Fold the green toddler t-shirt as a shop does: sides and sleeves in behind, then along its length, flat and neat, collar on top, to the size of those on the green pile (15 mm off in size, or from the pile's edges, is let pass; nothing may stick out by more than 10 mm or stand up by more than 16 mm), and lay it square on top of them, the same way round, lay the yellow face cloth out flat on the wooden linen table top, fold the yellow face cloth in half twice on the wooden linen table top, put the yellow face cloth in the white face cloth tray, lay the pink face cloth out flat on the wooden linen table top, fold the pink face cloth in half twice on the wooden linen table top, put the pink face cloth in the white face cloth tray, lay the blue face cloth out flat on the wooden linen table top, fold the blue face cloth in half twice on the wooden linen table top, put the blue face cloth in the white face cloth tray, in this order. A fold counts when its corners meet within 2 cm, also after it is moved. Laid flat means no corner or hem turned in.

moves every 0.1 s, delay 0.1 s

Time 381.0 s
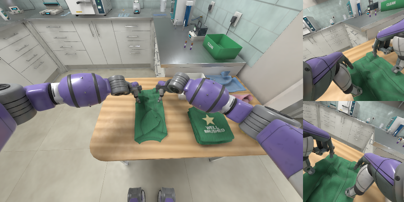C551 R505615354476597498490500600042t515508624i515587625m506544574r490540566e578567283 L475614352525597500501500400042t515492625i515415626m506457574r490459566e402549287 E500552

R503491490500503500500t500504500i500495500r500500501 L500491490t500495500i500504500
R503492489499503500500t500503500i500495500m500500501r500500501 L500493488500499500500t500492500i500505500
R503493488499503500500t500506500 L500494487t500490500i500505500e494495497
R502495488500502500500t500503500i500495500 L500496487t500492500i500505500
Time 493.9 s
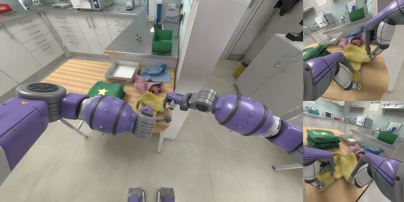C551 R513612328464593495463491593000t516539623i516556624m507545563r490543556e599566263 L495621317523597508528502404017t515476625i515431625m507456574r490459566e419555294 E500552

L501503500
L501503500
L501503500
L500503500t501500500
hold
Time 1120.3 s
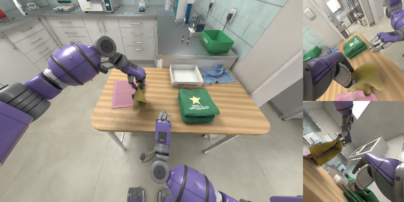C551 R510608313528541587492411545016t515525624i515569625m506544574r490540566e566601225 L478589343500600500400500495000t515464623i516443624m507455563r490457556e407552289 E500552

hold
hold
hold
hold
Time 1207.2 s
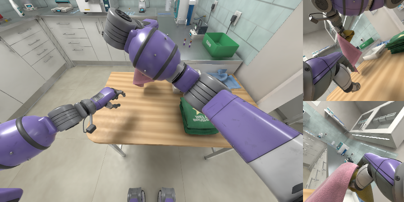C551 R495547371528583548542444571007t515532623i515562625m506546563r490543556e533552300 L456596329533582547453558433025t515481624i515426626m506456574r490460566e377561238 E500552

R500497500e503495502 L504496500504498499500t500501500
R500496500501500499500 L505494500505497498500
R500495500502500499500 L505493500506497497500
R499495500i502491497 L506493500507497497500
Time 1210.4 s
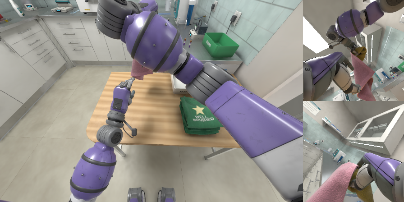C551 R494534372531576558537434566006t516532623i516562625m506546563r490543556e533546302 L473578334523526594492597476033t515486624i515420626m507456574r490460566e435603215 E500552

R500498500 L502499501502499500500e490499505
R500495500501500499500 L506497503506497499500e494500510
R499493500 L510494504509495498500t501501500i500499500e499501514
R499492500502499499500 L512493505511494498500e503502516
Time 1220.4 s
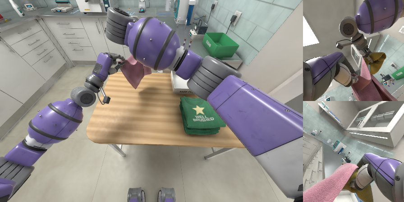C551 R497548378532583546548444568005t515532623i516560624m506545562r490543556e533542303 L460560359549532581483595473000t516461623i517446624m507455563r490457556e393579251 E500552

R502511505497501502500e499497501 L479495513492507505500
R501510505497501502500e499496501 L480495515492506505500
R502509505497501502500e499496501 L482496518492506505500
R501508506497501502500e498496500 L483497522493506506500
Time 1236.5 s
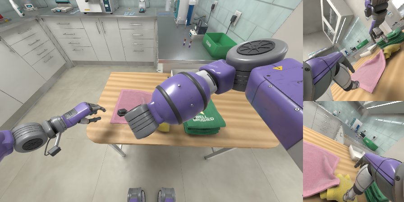C551 R501599314509598519546479586060t515496624i515597626m507544574r490540566e552533304 L434603313537582544447557438017t515475624i515431625m506456574r490460566e368532231 E500552

R500500501t500502500i500498500
R503499503500497501500t500504501i500497501
R506497505501493501500t500502500i500499500
R508496507501490501500
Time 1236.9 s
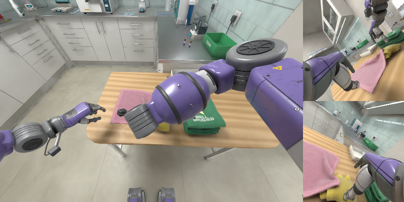C551 R502599314509598519545479587057t515498625i515596626m507544574r490540566e553532304 L434603313537582544447557438017t515475624i515431625m506456574r490460566e368532231 E500552

R510495508501488501500t500504500i500496500m500499498r500500499
R511495510502486502500t500503500i500498500m499499500r500500501e527482494
R513494511502485502500t500504500i500497500
R514494512502484502500i500498499m500500501r500500501
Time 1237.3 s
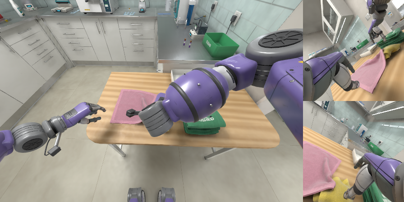C551 R505597318504597522531478593052t515501625i515593626m506543573r490540566e562527302 L434603313537582544447557438017t515475624i515431625m506456574r490460566e368532231 E500552

R514494513502483502500t500503500i500495500
R515493513502482502500t500503500i500497500
R514493513502482502500t500506500i500495500
R514493513502483502500t500508500e543499474
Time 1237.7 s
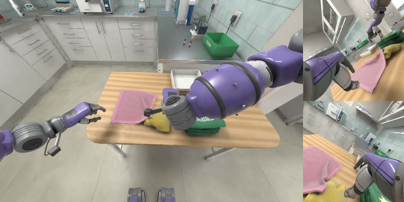C551 R511594324495597525505475597046t515505625i515588626m506543574r490540567e582519293 L434603313537582544447557438017t515475624i515431625m506456574r490460566e368532231 E500552

R514493513502483502500t500505500i500495500e544505470
R515493513502483502500i500496500e539504469
R514493512502484502500t500502500i500495500e532501471
R512495511502486502500t500502500i500495500
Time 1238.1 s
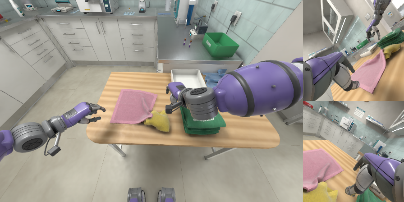C551 R516591328488596526485473595037t515511625i515583626m506543574r490540567e594520285 L434602313537582544447557438017t515475624i515431625m506456574r490460566e368532231 E500552

R510495510502487502500t500505500i500495500
R509496508501489502500t500503500i500495500e515502482
R508496507501491501500t500504500i500496500e513501485
R505498504501495501500t500504500e505499493
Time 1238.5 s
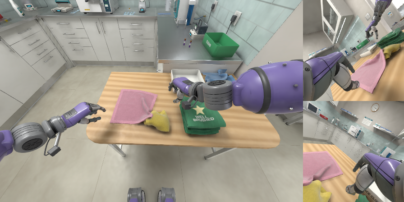C551 R520589332481595525468470590030t515515625i515577626m506543574r490540567e603520276 L434602313537582544447557438017t515475624i515431625m506456574r490460566e368532231 E500552

Rt500501500i500498500e503499497
Rt500505499i500493499m500500499r500500498
Rt500502500i500499500m499500500r500500499
Ri500501500 B499500500
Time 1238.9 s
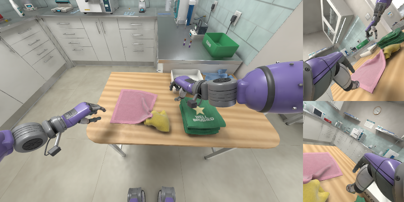C551 R521589333479595525464469588023t515519624i515571625m506543574r490540566e604521274 L434603313537582544447557438017t515475624i515431625m506456574r490460566e368532232 E500552

Rm500500501r500500501 B490500500
B475500499
B462500498
B456500498
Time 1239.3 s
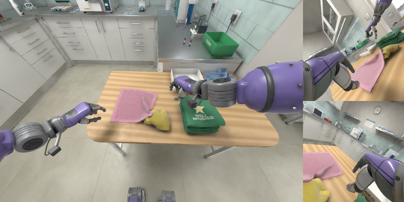C552 R521589333479595524465470588024t515519625i515574625m506543574r490540566e604520272 L434603312537582543447557437017t515475624i515431625m506456574r490460566e368532230 E500552

B463500499
B480500500
hold
hold
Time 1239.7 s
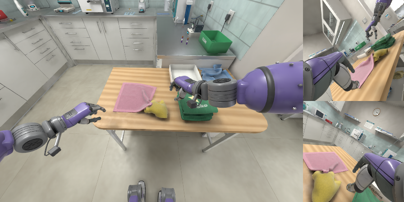C551 R521588334479594525465468588024t515519625i515574625m506543575r490540566e604521275 L434602313537582544447557438017t515475624i515431625m506456574r490460566e368532233 E500552

hold
hold
hold
hold
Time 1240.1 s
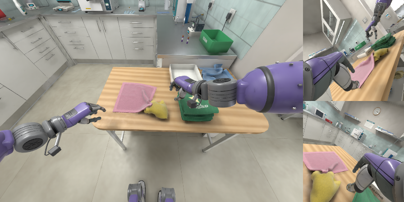C551 R521589333479595525465469588024t515519625i515574625m506543575r490540566e604521274 L434603313537582544447557438017t515475624i515431625m506456574r490460566e368532232 E500552

hold
R499501496502501500500 L507496504498502502500t500501500i500499500
R498501491505502500500t500501500i500499500 L514492508497504504500t500502500i500498500
R497502488507502500500 L519490511496506505500
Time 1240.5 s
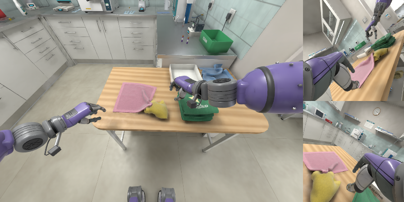C551 R521589333480594526465468588024t515519625i515574625m506543575r490540566e605521273 L435602313537583542446556437017t515475624i515431625m506456574r490460566e368532232 E500552

R497502488507502501500t500502500 L520490511495506505500t501502500
R497502489506502501500i500499500 L518491510495506504500t501502500i500498500
R498502491505502500500 L513493508496504503500t500502500e502495517
R498501493504501500500 L510493507497504503500
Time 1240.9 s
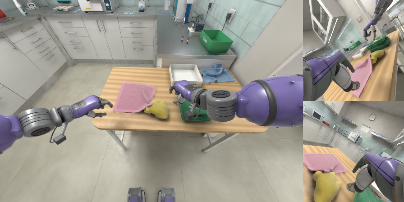C551 R520590329480592535468460586022t515521625i515573625m506543575r490540566e605527273 L442600317534588534437548439020t515478624i515429625m506456574r490460566e369534238 E500552

R499506492503501500500 L511498505497503503500
R498497495505501501500 L512489507499503503500
R498503493503502500500i500499500 L511495506497503503500t500501500i500499500
R498503494504502500500 L511496506497503503500
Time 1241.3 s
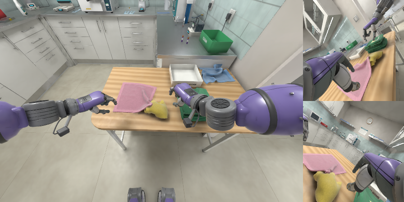C551 R519590326480589541470454584021t515521625i515573625m506543575r490540566e606531272 L447597320532590529432543441022t515479624i515428625m506456574r490460566e370527247 E500552

R498502493504501500500e497505503 L511496506497504504500
R498502493504501500500 L511497506497504504500
R498501494504501500500 L512496506497504503500
R498503494504502500500t500501500 L512497505497503503500t500502500i499498500
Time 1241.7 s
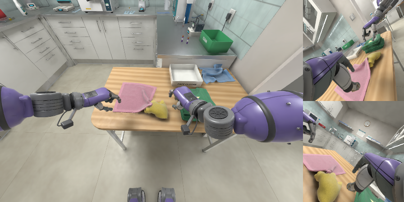C551 R519590324481587546471450582021t515521625i515572625m506543575r490540566e605533273 L451595322529593524427538442023t515479624i515427625m506456574r490460566e373521254 E500552

R498503493505502500500i500499500 L514497506497504504500
R497503491506503500500 L516498506497505505500i500499500
R497504491506503500500 L518499507497505506500
R497504491506503500500 L519500506496505507500t500502500i500499500e521482527
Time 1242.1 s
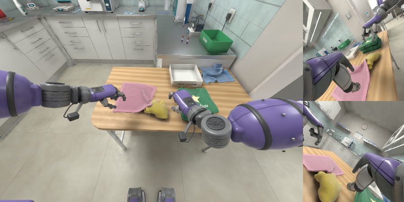C551 R518591321483583553474445579020t515522625i515572625m506543575r490540566e603537274 L457594324525595519423532445026t515481624i515425625m506456574r490460566e378515264 E500552

R496505489507505498500 L525499508495507509500e531478534
R494509486509508497500t500501500 L533500509494510512500t500502500i500498500e530490535
R492507485511509497500e475536512 L543494512493513515500i500498500e536494540
R492510485510509497500t500502500i500499500e475543505 L549498509491515516500t500502500i500497500e539504542
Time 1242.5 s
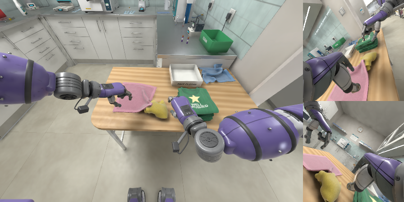C551 R516593317488577562478437575020t515522625i515572625m506543575r490540566e598545278 L463594327517598514417522449028t515483624i515424625m506456574r490460566e386509274 E500552

R493511486510509497500t500501500e476545499 L547499506491514514500e538509537
R493511487510509497500e476544494 L537499507494511512500t500503500i500498500e537507530
R492511487511509497500e476542490 L536499507494510512500
R492513488510509497500i500499500e477540487 L537500507495510512500t500503500i500498500
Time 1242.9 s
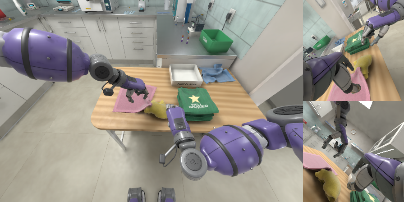C551 R514597311500568573484428567018t515523625i515571625m506543575r490540566e588563278 L480594330497600501407498465031t515485624i515421625m506456574r490460566e402511289 E500552

R493513489510508497500e478536485 L538501508495508513500
R493513490509508497500e480532483 L537504507496507513500i500498500
R493512491509507497500e482528482 L536507506497506513500
R493512492508507497500t500501500e483525481 L535510506498505512500t501501500e552511514
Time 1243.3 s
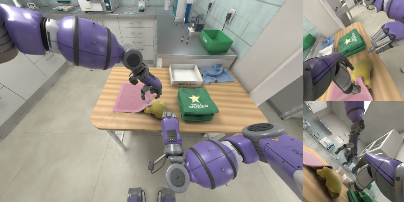C551 R511602306514556582489419557018t515523625i516570625m506543575r490540566e577581270 L496595332477597494405476478035t514487624i515419625m506456574r490460566e428511301 E500552

R494511494507506498500e484521484 L533514506498504511500
R495510495507506498500e485517487 L531515506499504510500i500499500
R496509497506505498500e488514489 L526513505499504509500
R496508497505504498500e490512489 L522511503499503507500
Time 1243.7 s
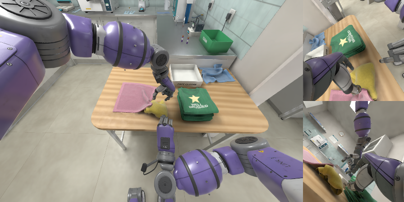C551 R509605304522547585491414550017t515524625i516570625m506543575r490540566e573587266 L508599335463593493409462484036t515488624i515418625m506456574r490460566e444516304 E500552

R497505498 L513506502500501504500
L505502501
hold
hold
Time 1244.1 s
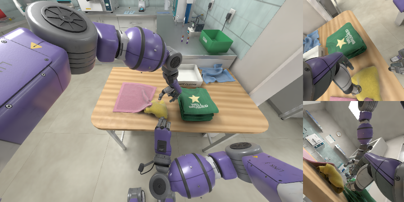C551 R508607304526543587491412546017t515524625i516570625m506543575r490540566e570590263 L514602335456590494411456487036t515488624i515418625m506456574r490460566e454520304 E500552

L500506501
L500512500i500501500e499512501
L499515500
L499515500t500499500
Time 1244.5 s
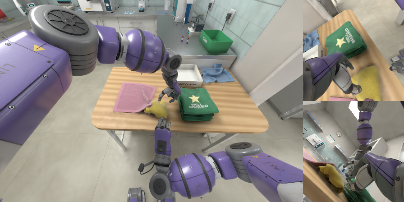C551 R508607304526543587491412546017t515524625i516570625m506543575r490540566e570590263 L513605335457590494411456487036t515488624i515418625m506456574r490460566e454523304 E500552

L500514500
L500515500500501500500i500501500
L499515500
L499515500
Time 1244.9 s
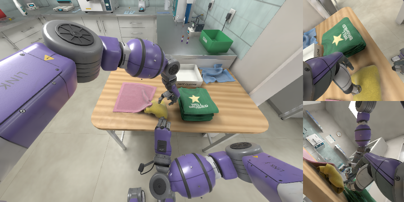C551 R508607304526543587491412546017t515524625i516570625m506543575r490540566e570590263 L513610336457590494411456487035t515487624i515419625m506456574r490460566e454526304 E500552

L500514500e500514499
L500514500t500498500i500502500e500515499
L499510500t500496500i500505500
L499505500t500498500i500502500
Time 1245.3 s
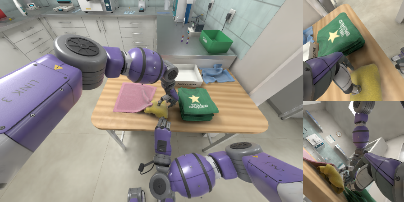C551 R508608304526543587491412546017t515524625i516570625m506543575r490540566e570590263 L513617336456590494411456488033t515487624i515420625m506456574r490460566e455533304 E500552

L498502500t500497500i500503500
L498502500t500493499i501507499m500500498r500500499
L498503500t500488499i501511499m500500497r500500497
L498502500t500488499i501511499m500500497
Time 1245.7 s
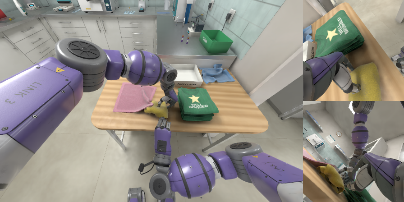C551 R508608304526543587491412546017t515524625i516570625m506543575r490540566e570590263 L512618336457590494411456488028t516483624i515425625m506456574r490460566e454533304 E500552

L498501500t500490499i500508499m500500497r500500497
L498499500i500505499m500500497r500500497
L498499500t500497500i500502500m500500497
L498499499t500499500r500500498
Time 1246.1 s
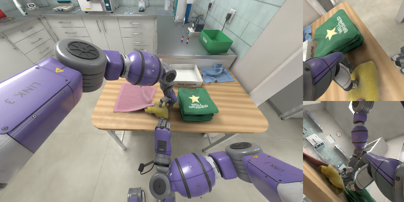C551 R508608304526543587491412546017t515524625i516570625m506543575r490540566e570590263 L512619336457590494411456488010t515471623i516436624m506456569r490460561e453533304 E500552

L498499499t500501501i499498501m500500501r500500501
L497499500t500503501i499496501m500500507r500500506
L497499500t500504501i499496501m500500503
Lt500502501m500500504
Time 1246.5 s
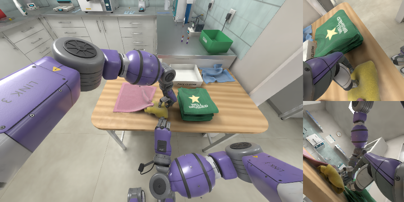C551 R508608304526543587491412546017t515524625i516570625m506543575r490540566e570590263 L511618335457590494411456488013t515472624i515433625m506457572r490460564e452533304 E500552

L498499500t500496499i500504499
L498499500t501491498i501509498m500500499r500500497
L497499499t501489497i502511497m500500497
L498499499i501508498m500500497r500500497
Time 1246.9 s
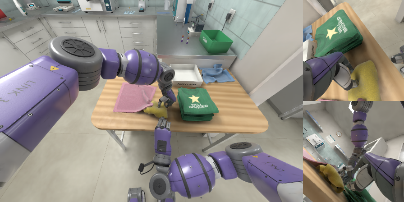C551 R508608304526543587491412546017t515524625i516570625m506543575r490540566e570590263 L510618335457590494411456488006t516468623i516438624m506457572r490460564e451532304 E500552

L498499500t500495499m500500497r500500497
L498499500t500496500i500503500m500500497r500500497
L498499500m500500497r500500497
L498499500t500496499i500504499m500500497r500499497
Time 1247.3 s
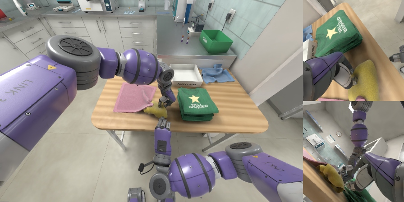C551 R508608304526543587491412546017t515524625i516570625m506543575r490540566e570590263 L509617335457590494411456488000t516464622i516442623m506457569r490460561e450532304 E500552

L498499500t500494499i500505499m500500497
L497499499m500500497r500499498
Li501505499m500499498r500499498
L498499500t500493498i501506498m500499498
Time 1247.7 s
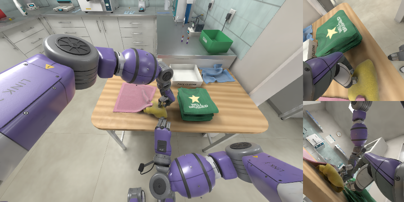C551 R508608304526543587491412546017t515524625i516570625m506543575r490540566e570590263 L508617335457590494411456488000t516462623i516443624m507457565r490459558e449531304 E500552

L498498500i501507498r500499499
L497498500m500499499
hold
hold
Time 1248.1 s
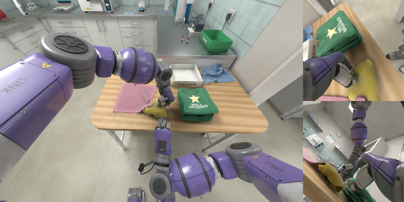C551 R508608304526543587491412546017t515524625i516570625m506543575r490540566e570590263 L507616335457590494411456488000t516462623i516443624m507455563r490458556e448531304 E500552

Lt500493498
hold
Li501507498
hold
Lt500492498
Li501508498
hold
L500499500t500491497
L500496500500500499500i501509497
L499493500500500498500
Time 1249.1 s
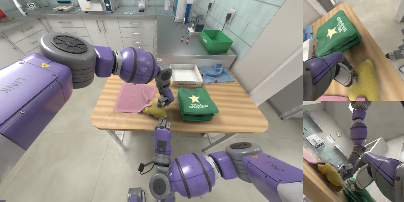C551 R508608304526543587491412546017t515524625i516570625m506543575r490540566e570590263 L507616335457590494411456488000t516462624i516444625m507455563r490457556e448531304 E500552

L499492500500500498500
L498491500500500498500
L498490500500500497500
L498489500500501497500
